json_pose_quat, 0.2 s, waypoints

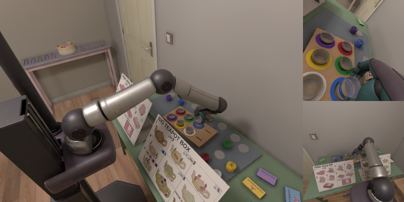R 690 -20 78, 0 1 -100, 26 96 1, 42, tips 15 18 124, 24 76 125, 6 75 125, -10 43 55, -22 42 51. Base. Camera 113 -509 816, 36 70 -62, 86 -50 -7
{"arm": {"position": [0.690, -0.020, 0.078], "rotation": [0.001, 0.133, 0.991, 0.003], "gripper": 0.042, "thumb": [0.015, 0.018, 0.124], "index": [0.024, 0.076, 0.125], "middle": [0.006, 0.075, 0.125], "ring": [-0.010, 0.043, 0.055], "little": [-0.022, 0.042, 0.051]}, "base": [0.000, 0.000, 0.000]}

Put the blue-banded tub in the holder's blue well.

{"arm": {"position": [0.689, -0.019, 0.073], "gripper": 0.027, "thumb": [0.016, 0.030, 0.122], "index": [0.023, 0.068, 0.124], "middle": [0.006, 0.069, 0.124], "ring": [-0.010, 0.044, 0.055], "little": [-0.021, 0.042, 0.051]}}
